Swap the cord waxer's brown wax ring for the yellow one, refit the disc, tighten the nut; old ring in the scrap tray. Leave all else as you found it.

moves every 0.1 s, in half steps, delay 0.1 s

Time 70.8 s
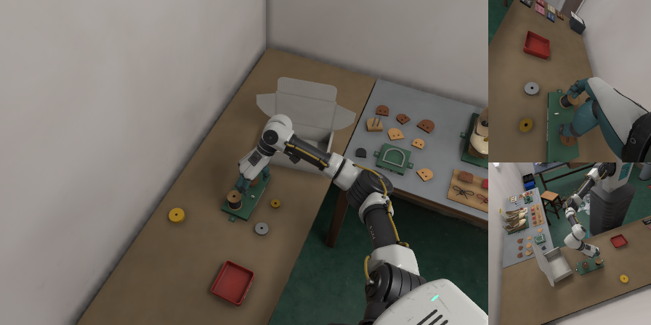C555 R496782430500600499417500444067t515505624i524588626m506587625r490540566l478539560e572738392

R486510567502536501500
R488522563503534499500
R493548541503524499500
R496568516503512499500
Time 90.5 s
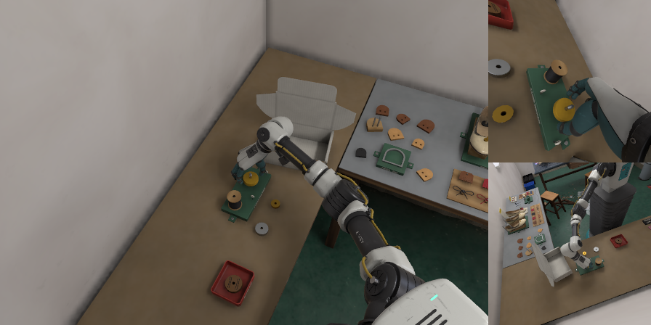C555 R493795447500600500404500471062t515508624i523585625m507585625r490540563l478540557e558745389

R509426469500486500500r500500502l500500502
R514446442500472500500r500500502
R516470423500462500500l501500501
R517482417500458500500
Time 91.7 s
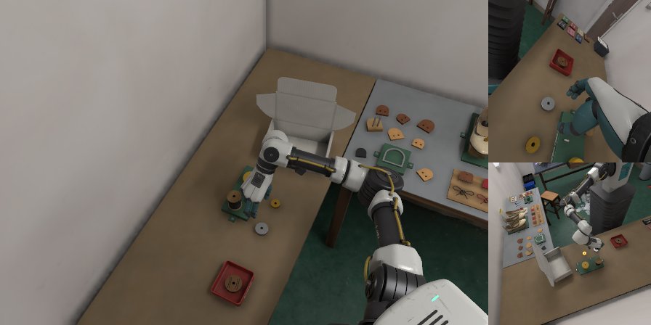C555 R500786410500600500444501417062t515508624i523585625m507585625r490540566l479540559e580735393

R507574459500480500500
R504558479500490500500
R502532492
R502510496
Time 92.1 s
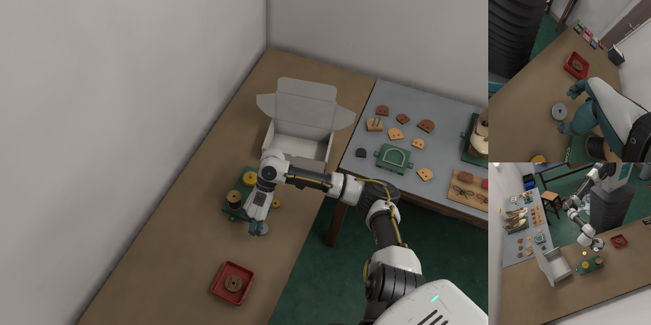C555 R501799403500600500454500411062t515508624i523585625m507585625r490540566l479540559e579745389

hold
hold
hold
R498516499t500503500i500499500m500499500
R498534499t500508500i500497500m500496499r500500499l500500499
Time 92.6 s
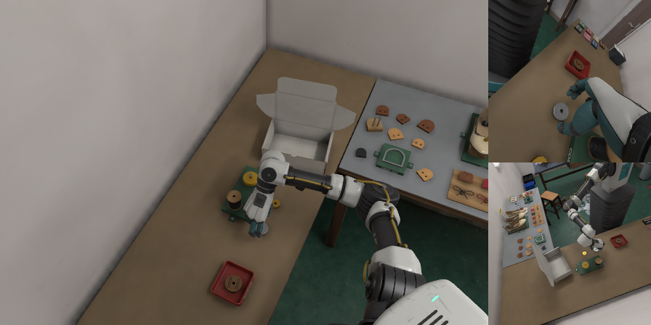C555 R502800403500600500454500411062t515508624i523585625m507585625r490540566l479540559e579746388

R499544497t500503500i500499500m500498500r499500500l500499500
R501534498t500507500i500496500m500496500r500500499l500500499
R501520498t500497500i501500500m500501500r500500501l500500501
Rl500500501
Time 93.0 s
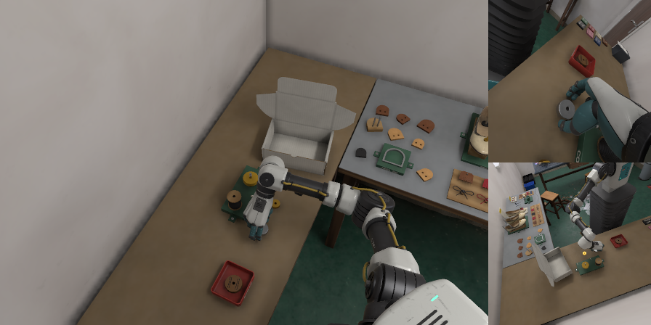C555 R502808403500600500454500411052t515515625i523582625m507582625r490540565l479539559e577752385

Rt500496500i500501500m500501500
hold
hold
Rt500512500i500488500m500489500
Rm500488500
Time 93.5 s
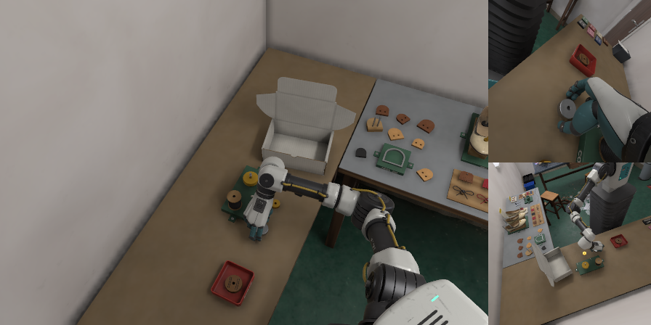C555 R501808403500600500454500411056t515511625i524582625m507582625r490540566l479539560e577752385

Rt500512500i500488500m500488500
Rt500502499i500499499m500499499r500500499
Rt500507498i499499499m500499498r500500498l500500498
Rt501513497i499497499m499496498r500500497l501500497
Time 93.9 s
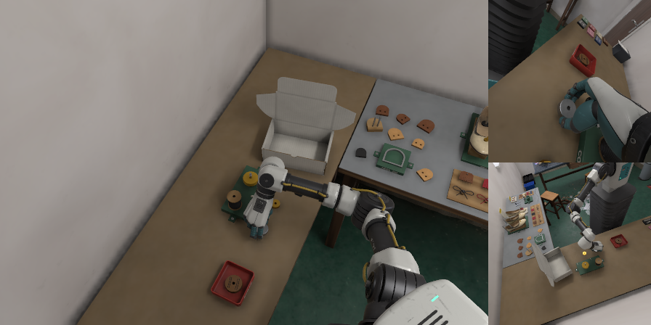C555 R501808403500600500454500411039t515519625i524572625m507573625r490540566l479539560e577752385

R501486498i499495499r500500497
R501468498499498502500t501512498i499493499m500492499r500500497l501501497
R499440502499500502500t501512498i499492499r500500497
R499414506500504500500m500492498r500500497l500500498
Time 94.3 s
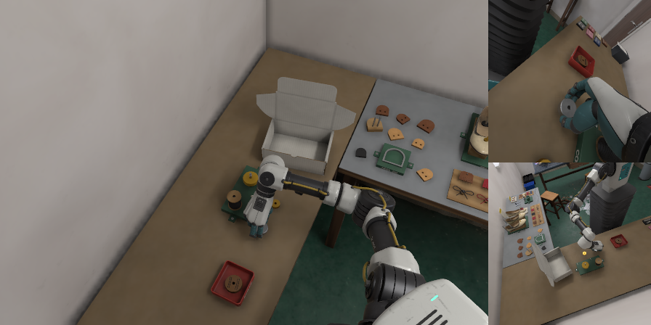C555 R501805403500600500454500411036t515522624i523572625m506573625r490540562l479540556e577751386

R496400521500512500500r500500497l500500498
R495400538500522500500t501514497i500494499l500500498
R490414555500530500500r500501497l500501498
R489436566500536500500
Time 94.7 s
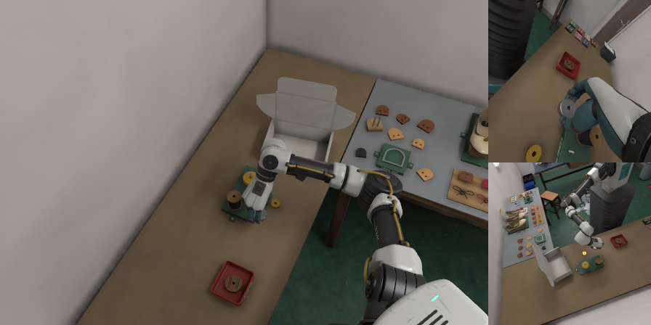C555 R500788408500600500446500416036t515521624i524571625m506572625r490540559l479540554e580738392

R487460570500538500500
R487478570500538500500r499501498l500501498
R486486567500538500500
R486492567500538500500
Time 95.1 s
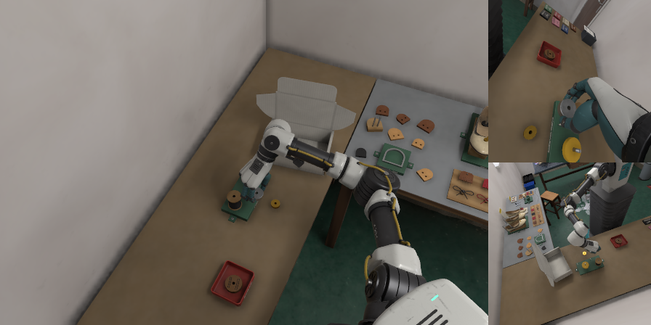C555 R498781422500600499427500432036t515522624i524571625m506572625r490541557l478541552e577735393

R487496570502538501500r500502499
R486502567502538501500
R487504565503536499500
R488508563501534498500
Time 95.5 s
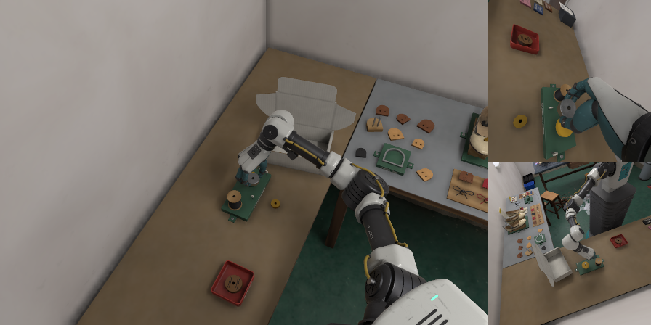C555 R495781436499600499412499453036t515522624i524571625m506572625r490543556l478542551e570739393

R489514553501530498500
R493520537502522501500
R497518519502512501500
hold
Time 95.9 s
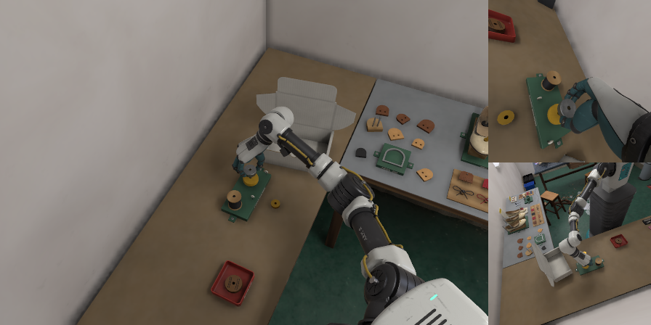C555 R493785446500600499405500470036t515522624i524571625m506572625r490543556l478542551e561741391

R502498496
R503496495503500499500
hold
R502494496
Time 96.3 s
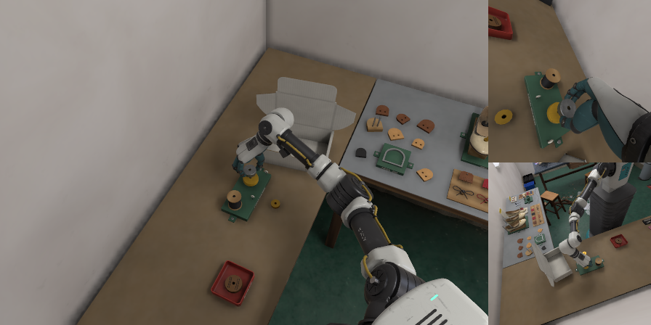C555 R493786447500600500404500471036t515522624i524571625m506572625r490543556l478542551e560742391

R502494496
R502496496
R504500496
R503502495
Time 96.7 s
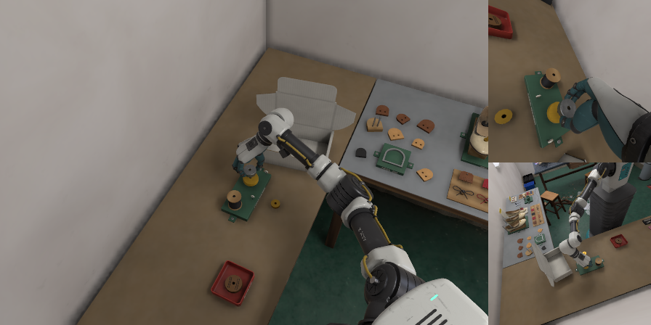C555 R493786447500600500404500471036t515522624i524571625m506572625r490543556l478542551e560742391

R503504495t500513498
R503506495
R502506496
R502508496
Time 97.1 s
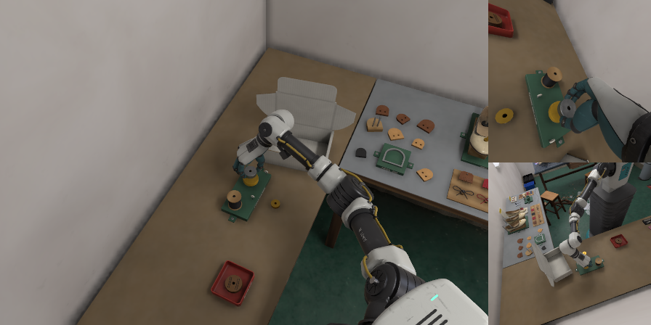C555 R493788447500600500404500471036t515521624i524571625m506572625r490543556l478542551e561743391

R502506496
R502506496
R502506496
R502506496
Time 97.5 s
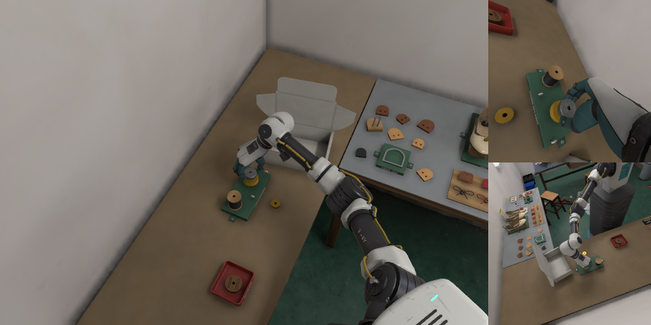C555 R493790447500600500404500471036t515521624i524571625m506572625r490543556l478542551e560743390

R502506496
R502510496
R502514496
R499514497
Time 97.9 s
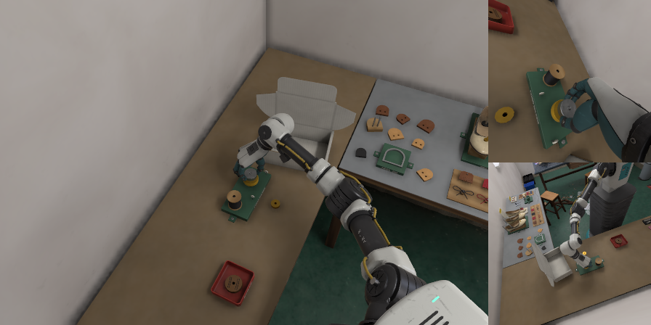C555 R493792446500600500404500471035t515521625i524571625m506572625r490543556l478542551e560744390

R499506497
hold
R502496496
hold
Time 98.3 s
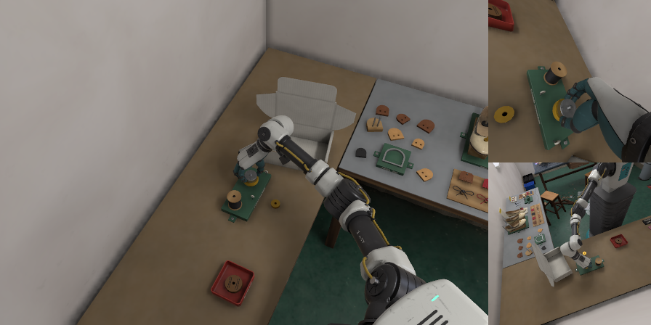C555 R493794447500600500404500471035t515521625i524571625m506572625r490543556l478542551e559745390

hold
Rt500510498i499496499m500495499
Rt500504500i500499500m500498500
R502488496t500499500i500501500m500501500
R502476496t500497500i500503500m500503500
R502458496t500495500i500505500m500505500
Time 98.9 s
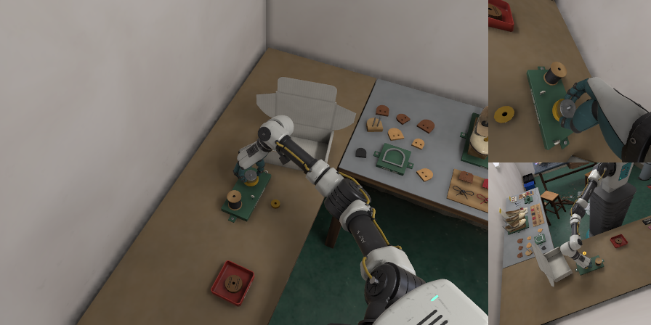C555 R493794447500600500404500471038t515520625i524572625m506573625r490543556l478542551e559745390

R505444494500498500500t500493500i500508500m500508500r500498504l500499504
R519442480500486500500i500506500m500505500l500499503
R534454463500474500500t500497500r500498507l501498506
R546470454500464500500r500500504l500500503
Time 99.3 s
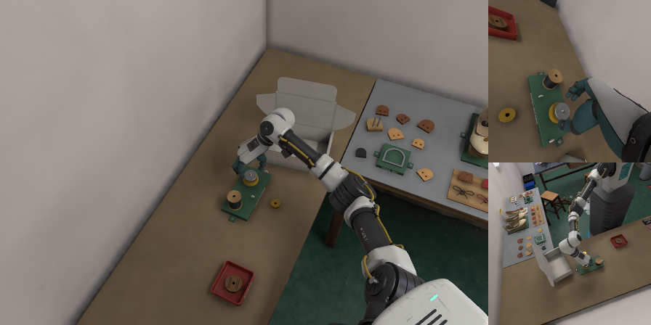C555 R495785445500600500406500466052t515513625i524579625m506580625r490541559l478541554e562742391

R549482451499462502500t500501500r500500503l500500503
R549492451499460502500r500500502l500500502
R549500451500460500500r500500502
R548514450500462500500r500500502
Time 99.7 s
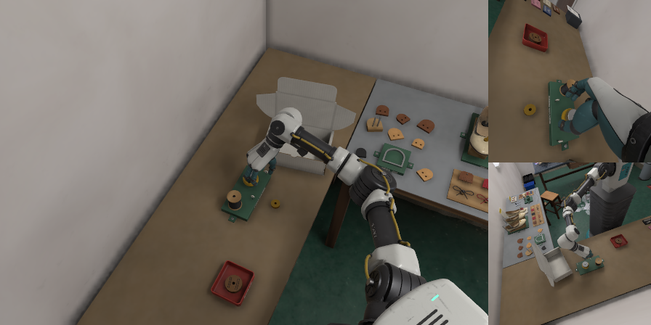C555 R504782436500600501418500443051t515514625i524580625m506580625r490541563l478540558e575735394

R547528452500462500500r500500502l501500501
R541554458498468499500
R532574467498474499500r500499501
R521576477498484499500l500499501
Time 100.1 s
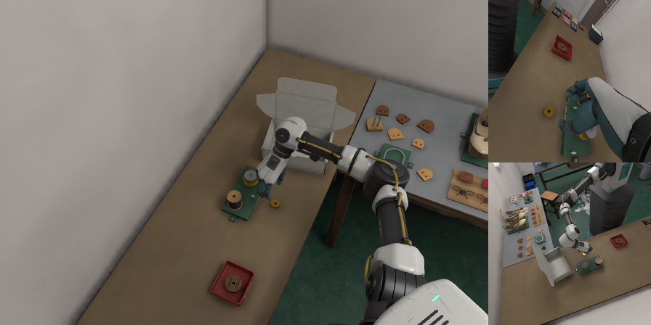C555 R512790428500600500433500425051t515514625i524580625m506580625r490541565l479540559e582729394

R509558487
R503528495
R500508496
hold
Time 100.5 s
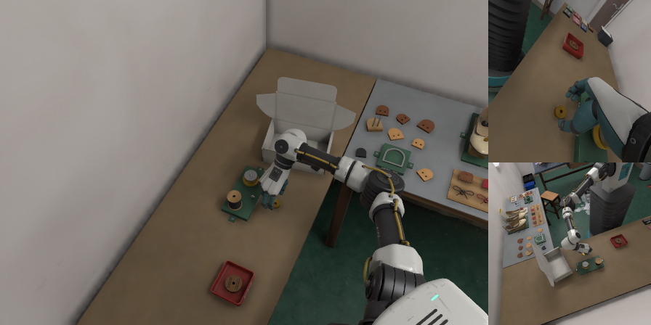C555 R514800426500600500438500422051t515514625i524580625m506580625r490540566l478539560e581737392

hold
R500514500t500503499i499498500m500499500
R500532500t500508499i499496500m500496500r500500498l501501498
R500542500t500503500i500498500m500499500r500501500l501500500
R501534498t500498500m500499500r500500501
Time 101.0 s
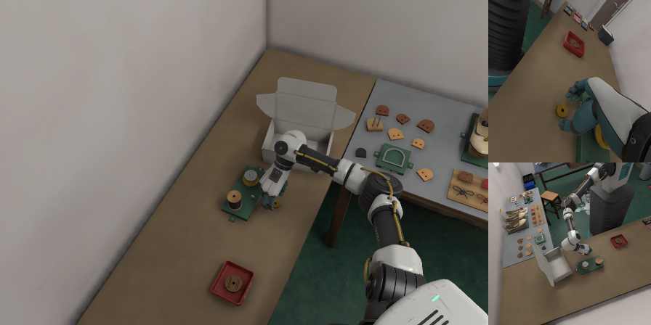C555 R514803426500600500437500422047t515517624i523578625m506579625r490540566l479539559e579740391

R502520496t500496500i500501500r500500501l500500501
hold
R501496498502500501500t500499500
hold
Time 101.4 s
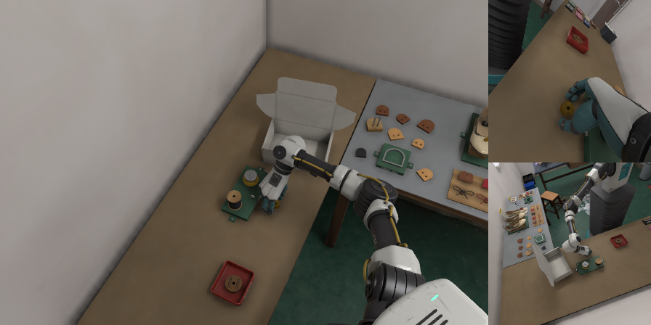C555 R514809426500600500437500422048t515515624i523578625m506578625r490540566l479539560e578744389

hold
Rt500512500i500488500m500488500
hold
Rt500512500i500488500m500488500
Rt500505500m500495500
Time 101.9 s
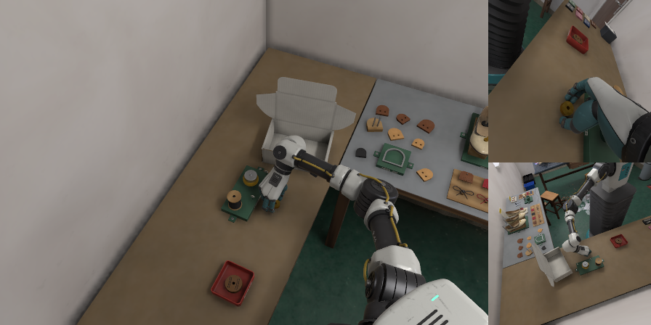C555 R514808427500600500437500422032t515523624i524569626m506570625r490540566l479539560e578744389

Rt500500499i500499500m500499500
Rt501506498i500497498m500498498r500500499l500500499
Rt501512497i499494498m500496498r500500497l500500497
Rt501514497m500495498l501500497
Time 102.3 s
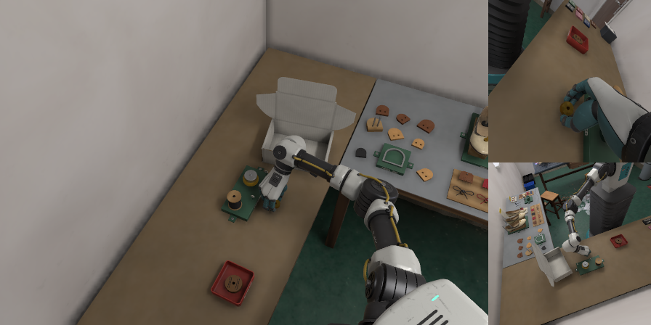C555 R514808426500600500437500422027t515524624i524566626m506566625r490540566l479539559e578744389

R502486496i499493498m500494498r500500497
R502466496t501513497i499492498r500500497l501501498
R500440500m500493498l500500498
R497414501500502500500r500500497l500500498
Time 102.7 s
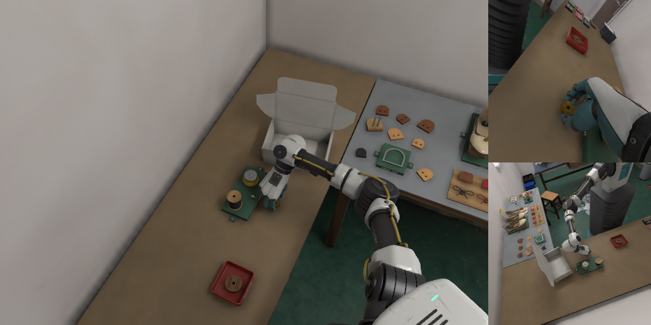C555 R514806426500600500437500422025t515526624i524566625m506566625r490540562l479539556e579742390

R488398510500508500500r500500497l500500498
R479392519500516500500
R466410532499526502500t502513497r500501497l500501498
R456434543499532502500
